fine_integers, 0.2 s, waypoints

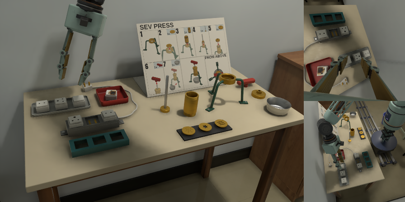R 868 594 127, -14 35 -93, 44 86 26, 59. Camera -90 677 589, 79 -33 -52, -36 -93 4
86841,59440,12653,-6228,-28195,-4654,5875

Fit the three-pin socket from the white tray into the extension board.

86898,62575,10415,-2910,-30199,-2342,5873
